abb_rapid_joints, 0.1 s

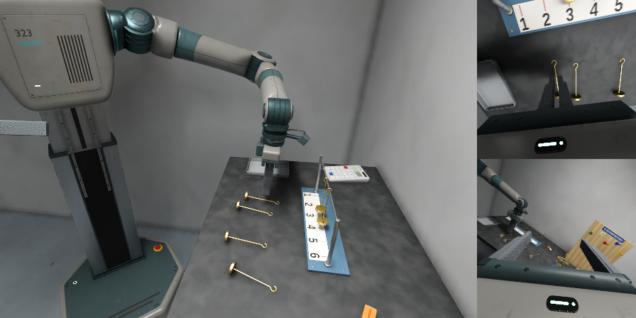R joints 22 14 5 133 -104 77 -43, 549 -86 390, 46 88 -7, 83 -40 40, 128. L joints 45 66 -60 103 75 -83 -100, 508 453 51, -5 -5 -100, 73 -68 0, 10. Torso joints 829. Camera 1058 -3 541, -74 47 -47, 54 84 0
T_ROB_R: MoveAbsJ [21.7,13.7,4.6,133.2,-104.2,77.0,-43.1], vmax, fine, tool0;
T_ROB_R: g_MoveTo 128.0;
T_ROB_L: MoveAbsJ [45.5,66.4,-60.2,102.8,75.1,-82.7,-100.1], vmax, fine, tool0;
T_ROB_L: g_MoveTo 9.5;
Set_torso [828.7];

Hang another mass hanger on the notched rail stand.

T_ROB_L: MoveAbsJ [43.4,65.5,-61.0,101.6,73.4,-80.3,-100.2], vmax, fine, tool0;
T_ROB_L: g_MoveTo 9.8;
